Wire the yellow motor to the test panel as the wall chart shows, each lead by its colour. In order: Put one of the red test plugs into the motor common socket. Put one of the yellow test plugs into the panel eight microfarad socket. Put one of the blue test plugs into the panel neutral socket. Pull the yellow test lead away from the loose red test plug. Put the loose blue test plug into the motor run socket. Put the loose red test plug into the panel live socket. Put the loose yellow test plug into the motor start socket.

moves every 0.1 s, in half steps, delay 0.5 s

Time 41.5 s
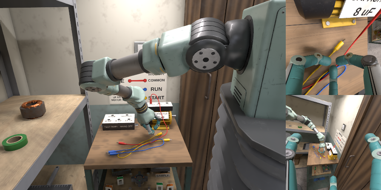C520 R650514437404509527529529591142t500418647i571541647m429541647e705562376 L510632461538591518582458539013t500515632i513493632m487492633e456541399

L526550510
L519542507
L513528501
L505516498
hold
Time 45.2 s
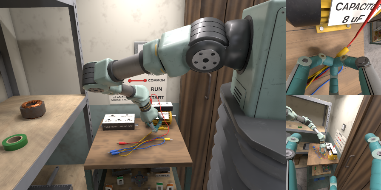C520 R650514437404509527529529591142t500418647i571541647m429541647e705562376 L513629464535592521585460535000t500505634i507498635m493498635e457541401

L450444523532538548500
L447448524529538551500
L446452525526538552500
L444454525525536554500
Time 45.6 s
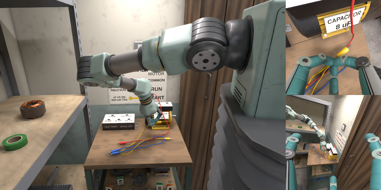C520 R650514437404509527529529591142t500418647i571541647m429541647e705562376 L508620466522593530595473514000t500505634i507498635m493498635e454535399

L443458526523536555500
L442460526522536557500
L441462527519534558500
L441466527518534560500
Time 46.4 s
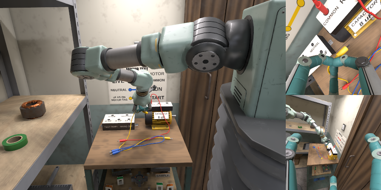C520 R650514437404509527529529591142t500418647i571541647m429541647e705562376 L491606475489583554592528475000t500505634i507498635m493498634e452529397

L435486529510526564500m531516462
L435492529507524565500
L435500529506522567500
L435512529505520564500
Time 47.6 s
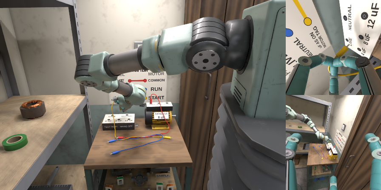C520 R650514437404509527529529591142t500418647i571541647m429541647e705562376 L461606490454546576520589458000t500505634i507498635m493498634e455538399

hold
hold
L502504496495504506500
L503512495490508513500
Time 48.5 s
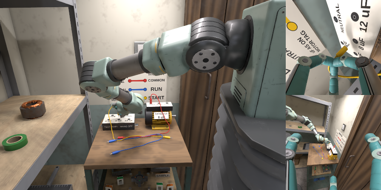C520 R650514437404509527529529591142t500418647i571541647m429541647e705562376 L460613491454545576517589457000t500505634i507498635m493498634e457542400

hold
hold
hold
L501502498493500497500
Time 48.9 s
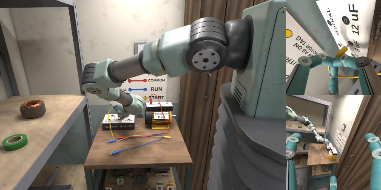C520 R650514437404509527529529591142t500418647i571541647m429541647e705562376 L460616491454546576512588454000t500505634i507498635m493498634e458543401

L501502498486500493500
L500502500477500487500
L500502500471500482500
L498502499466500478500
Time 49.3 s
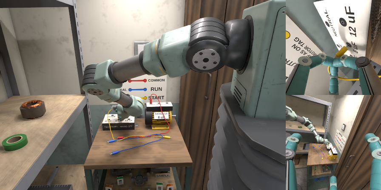C520 R650514437404509527529529591142t500418647i571541647m429541647e705562376 L460617491454546576512588454000t500505634i507498635m493498634e458544401

L500502500465500477500
L500502500463500476500
L499500502463500476500
L499502502463500476500
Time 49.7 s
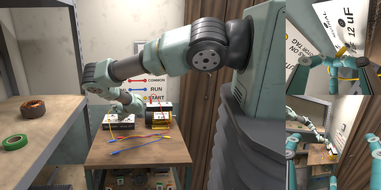C520 R650514437404509527529529591142t500418647i571541647m429541647e705562376 L460618491456555571516583446000t500505634i507497635m493498634e457542401

L499504502465500477500
L500510500475500484500
L503520499
L504528497
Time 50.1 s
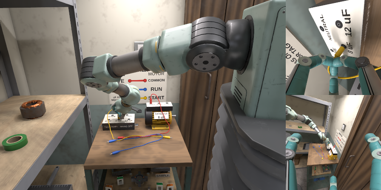C520 R650514437404509527529529591142t500418647i571541647m429541647e705562376 L460619491463572559525569432000t500505634i507497635m493498634e457537403

L503532495i469517462
L501538494496500498500
L501536494
L501536494
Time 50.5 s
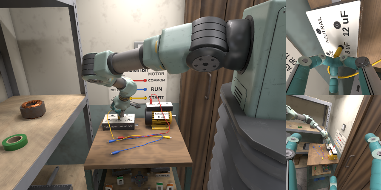C520 R650514437404509527529529591142t500418647i571541647m429541647e705562376 L460619491470583548530555423000t500505634i507497634m493497634e457536405

Lt500479479i471517466m529516466
Lt500481482i473516471m527515471
Lt500483485i475515475m525514475
Lt500486487i478513479m523513479
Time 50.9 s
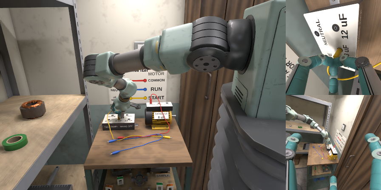C520 R651513436404509527529529591142t500418647i571541647m429541647e705562376 L460621491471583547531555422000t500504633i507497634m493497634e458537406

L500534496t500488490i480512484m520512484
L500532496t500491492i483510487m517510487
L500522496t500494495i487509491m513508491
L499510497t500496497i490507495m510506495
L499498497t500497497i491506495m509506495
L499490497i491507495m510506495
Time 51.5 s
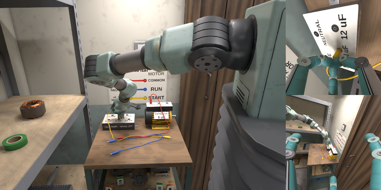C520 R651514436404509527529529591142t500418647i571541647m429541647e705562376 L460621491471583547531555423000t500503633i507495634m493495633e458537406

L499484497t500495497i490507494m510507494
L499484497t500494496i489508493m511507493
L501486498t500493495i489507492m512507492
L501488498i488507491
Lt500497496i493505493m508504493
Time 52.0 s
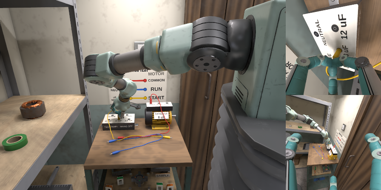C520 R650514437404509527529529591142t500418647i571541647m429541647e705562376 L460621491471584546531554422000t500504633i507495634m493495634e458537406

Lt500504498i500500496m500499496
Lt500509498i506496497m495496497
Lm493495499
Lm493495500
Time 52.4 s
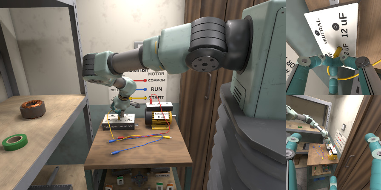C520 R650514437404509527529529591142t500418647i571541647m429541647e705562376 L460620491471584546531553421000t500505634i507496635m493497635e457535405

Lt500502501m497498501
hold
Lt500504500i504498500m496498500
L502496496t500505500i505497500
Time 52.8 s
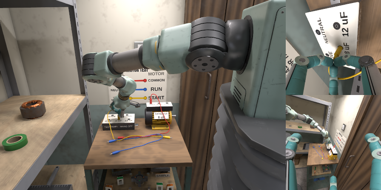C520 R650513437404509527529529591142t500418647i571541647m429541647e705562376 L460619491471584546531554421008t500513632i510494632m490494632e457535405

L503492493m496498500
L509486485m497498501
L513478477t500496500i496502501m503501501
L519470465t500493497i493504496m507504496
L523464456499502502500t500496500i498501500m503501500
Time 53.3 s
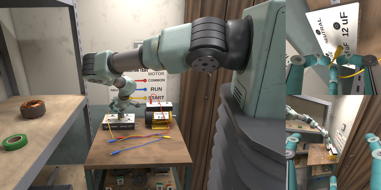C520 R650514437404509527529529591142t500418647i571541647m429541647e705562376 L460619491471584546531554421017t500517633i514492632m485492632e457535405

L527464442493510506500t500495497i493504495m507504495
L530470432483520512500t500489493i485509489m515509489
L529480425472530518500t500499499i497502499m503502499
L528488422463538522500t500505504i506496505m495497505
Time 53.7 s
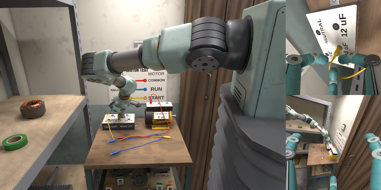C520 R650514437404509527529529591142t500418647i571541647m429541647e705562376 L461617489471584546531554421020t500518633i515491633m484491633e456533403

L526496426458546524500
L523502427455548525500
L522506431454550523500
L521510432453552520500
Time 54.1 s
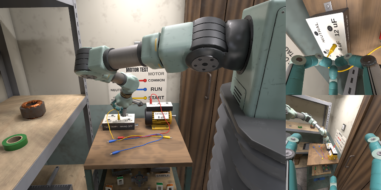C520 R650513437404509527529529591142t500418647i571541647m429541647e705562376 L464613482471585545527552419002t500510629i507496627m492496628e453530400

L519512436452552517500
L517514435452552517500
L516516437453552515500
L516518437452552513500e507504514
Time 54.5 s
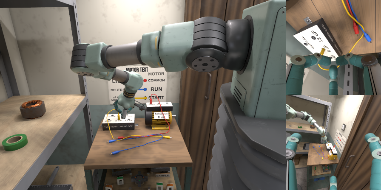C520 R650514437404509527529529591142t500418647i571541647m429541647e705562376 L468613469468589532499534406013t500515633i513492632m488493632e452527398

L514520438453552511500
L513522440452552508500
L510524441451552506500
L510526441452552504500
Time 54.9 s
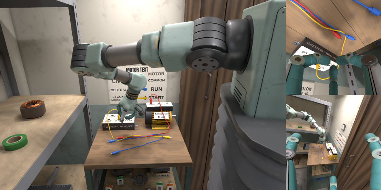C520 R650514437404509527529529591142t500418647i571541647m429541647e705562376 L471614460467592521473512404013t500515633i513492632m487493632e452527398

L508530442451552501500
L506534441452552499500
L502538444454548498500
L500542449459544498500
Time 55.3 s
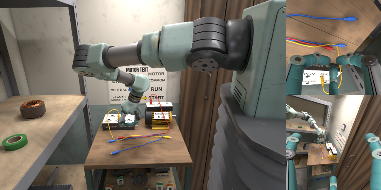C520 R650514437404509527529529591142t500418647i571541647m429541647e705562376 L473618450464593505445484418014t500515633i513492632m487493632e453529401

L494546457470532499500
L490548464480520500500
L490536475489510499500
hold
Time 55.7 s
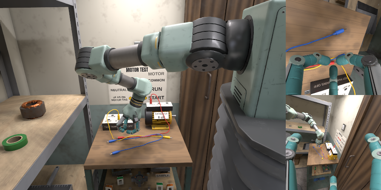C520 R650514437404509527529529591142t500418647i571541647m429541647e705562376 L474623441462592492426465443014t500515633i513492632m487493632e455532402

L497506492
hold
hold
hold
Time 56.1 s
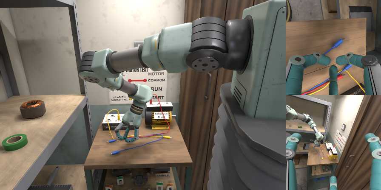C520 R650514437404509527529529591142t500418647i571541647m429541647e705562376 L473630435461591484418458462014t500515633i513492632m487493632e456535403

L493516497503500499500
L485532495
L477546492503498499500
L476548489
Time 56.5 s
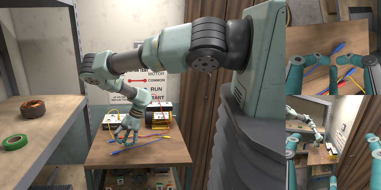C520 R650514437404509527529529591142t500418647i571541647m429541647e705562376 L472632433461590482417457464014t500515633i513492632m487493632e456536403

L482540491
L490528493
L497514496
hold
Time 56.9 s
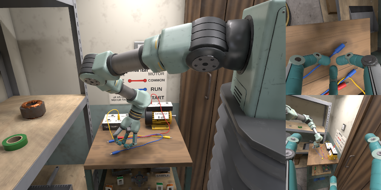C520 R650514437404509527529529591142t500418647i571541647m429541647e705562376 L470636433461591483417457464014t500515633i513492632m487493632e457537403

hold
Lt500497501i497502500m503502500
L499502497t500496500i496502500m504502500
Lt500496501i496502500m504502500
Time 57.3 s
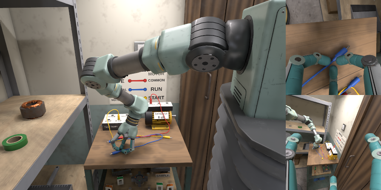C520 R650514437404509527529529591142t500418647i571541647m429541647e705562376 L468642432461591483417458463013t500514632i513492632m487493632e458540403

Lt500497501i496502500m504502500
Lt500497502i496503500m504502500
Lt500497501i496503500m504503500
Lt500496501i496503500m505503500
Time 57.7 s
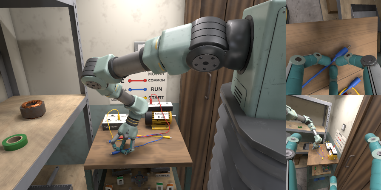C520 R650514437404509527529529591142t500418647i571541647m429541647e705562376 L468642432461591483417458463008t500511631i511493632m489494633e458540403

Lt500496500i495503499
Lt500495500i494503499m506503499
L500502496t500494499i493503498m507504498
Li493504498
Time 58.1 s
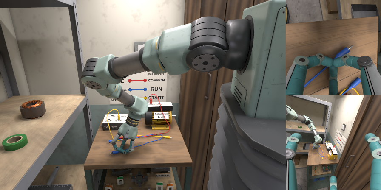C520 R650514437404509527529529591142t500418647i571541647m429541647e705562376 L468642432461591483417458463000t500507632i508496633m493496633e458540403

L498498495t500492494i489506491m511506491
L498494495t500483486i479512479m522512478
L497482496t500476477i471516465m529517464
L499468497t500475475i469517460m531518459
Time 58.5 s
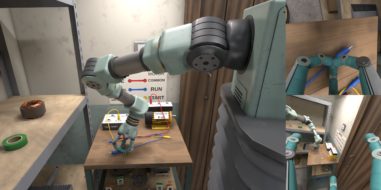C520 R650514437404509527529529591142t500418647i571541647m429541647e705562376 L468642432461591483417458463000t500506635i507496636m494496636e458540403

L501450498i469517461m531517460
L501440498
L502450496
hold
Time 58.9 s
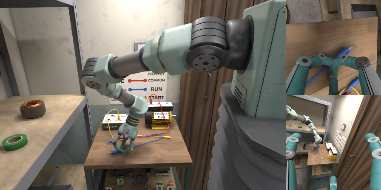C520 R650514437404509527529529591142t500418647i571541647m429541647e705562376 L468642432461591483417458463000t500505634i507497635m494497635e457539403

L502486496
hold
hold
hold
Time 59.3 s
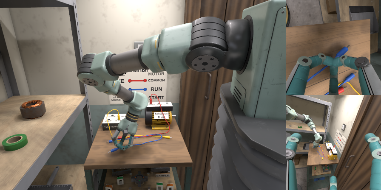C520 R650513437404509527529529591142t500418647i571541647m429541647e705562376 L468635432461591483417458463000t500505634i507497635m494497635e456536402

L501478503509496500500
L502460505518490500500
L501442516529484498500
L501434525537478497500
L501430540546474497500
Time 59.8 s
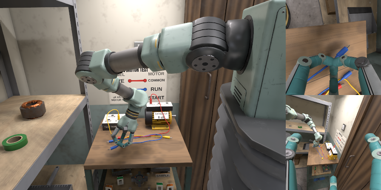C520 R650514437404509527529529591142t500418647i571541647m429541647e705562376 L468633432461591483417458463000t500505634i507497635m494497635e455534401

L500430551551470495500
L501432563554466492500
L503436570558466490500
L503440574559464488500
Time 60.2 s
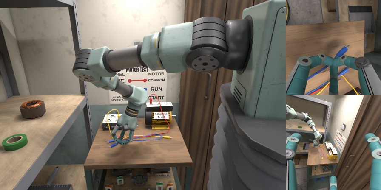C520 R650514437404509527529529591142t500418647i571541647m429541647e705562376 L468629433462592488419461457000t500505634i507497635m494497635e453531399

L503444579558466485500
L504448581557466483500
L503452583558466481500
L502456585557466478500
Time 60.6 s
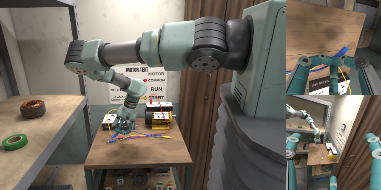C520 R650514437404509527529529591142t500418647i571541647m429541647e705562376 L468618442465594508427479435000t500505634i507497635m494497635e449523393

L503458588558468476500
L502462589557470474500
L504464590557470472500
L504470590557472469500
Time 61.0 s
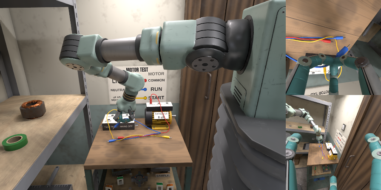C520 R650514437404509527529529591142t500418647i571541647m429541647e705562376 L469610453469591527438502421000t500505634i507497635m494497635e448520391

L503474592556472466500
L502480594554476466500
L503486597555476464500
L503498597553478463500
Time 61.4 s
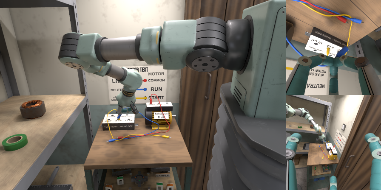C520 R650514437404509527529529591142t500418647i571541647m429541647e705562376 L469604467473583548455533417000t500505634i507497635m494497635e448519390

L503510597551480462500e526554543
L503532588542486467500e533568547
L504550575532490475500e538572547
L505562551520494485500e537572539
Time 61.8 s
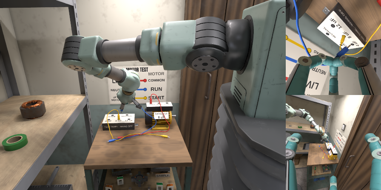C520 R650514437404509527529529591142t500418647i571541647m429541647e705562376 L470600482477571567475562426000t500505634i507498635m494497635e449522393

L503564530
L503546512
L501524503
hold
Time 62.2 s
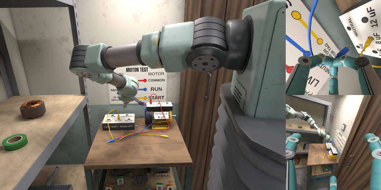C520 R650514437404509527529529591142t500418647i571541647m429541647e705562376 L470602500482554582499584445000t500505634i507498635m494497635e454532400

hold
hold
hold
L501508498507498499500
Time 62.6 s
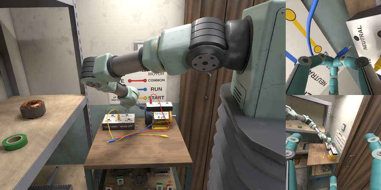C520 R650514437404509527529529591142t500418647i571541647m429541647e705562376 L471610505483549585504587451000t500505634i507498635m494497635e457539403

L501518498513498500500
L502524496513498500500
L502522496
L500518496
L502516496503500499500
